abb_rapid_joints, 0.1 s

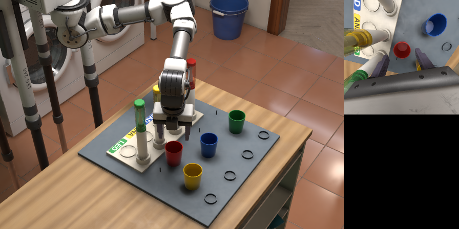R joints -38 105 93 101 75 93 -2, 716 -89 130, -8 13 -99, 87 49 0, 69. Torso joints 666. Base. Camera 1347 -955 1151, -45 61 -66, 81 59 -1
MoveAbsJ [-37.8,105.3,93.1,101.5,75.1,92.6,-2.0], vmax, fine, tool0;
g_MoveTo 68.6;
Set_torso [666.3];
Set_base [0.0,0.0,0.0];

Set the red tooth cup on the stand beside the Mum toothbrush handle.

MoveAbsJ [-37.4,103.5,95.4,102.0,77.1,90.9,-2.6], vmax, fine, tool0;
Set_base [-0.1,0.2,0.0];
